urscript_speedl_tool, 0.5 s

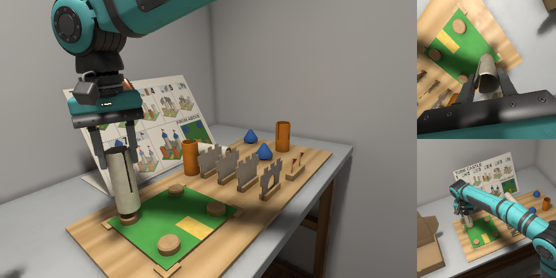R -179 164 407, 0 100 1, -93 1 -36, 44. Camera 313, -2 32 95, 100 7 0

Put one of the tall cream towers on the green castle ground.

speedl(in_tool([0.000, 0.001, 0.001, -0.01, 0.01, 0.01]), a=5)
rq_move(158)
